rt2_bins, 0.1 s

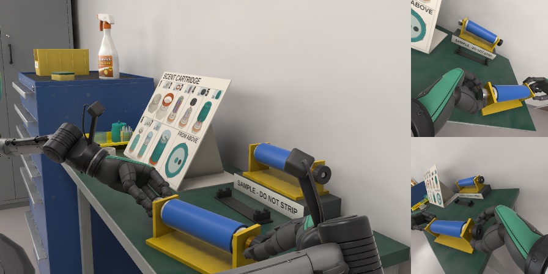R 461 -407 60, -5 86 -51, 100 5 0, 44, tips 15 17 124, 24 76 126, 6 76 126, -10 40 62, -21 39 58. L 455 -157 59, -4 -87 -50, -98 -5 17, 24, tips 15 -25 124, 22 -64 126, 4 -64 125, -12 -58 122, -27 -60 109. Base. Camera 4 -769 342, 67 72 -20, 73 -68 0

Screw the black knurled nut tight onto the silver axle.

0 128 128 128 130 91 128 139 128 128 128 128 128 128 128 128 128 128 128 129 128 128 128 128 128 128 128 128 128 232 128 128 128 128 128 128 128 128 128 128 128 128 128 128 128 128 128 128
